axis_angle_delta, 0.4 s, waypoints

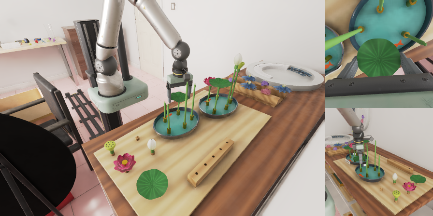R 412 191 129, 0 0 -100, -36 -93 0, 89. Camera 894 -286 532, -65 50 -56, 62 78 -3

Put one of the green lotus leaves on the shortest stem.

position: -0.1 0.0 -0.4; gripper: 8.9
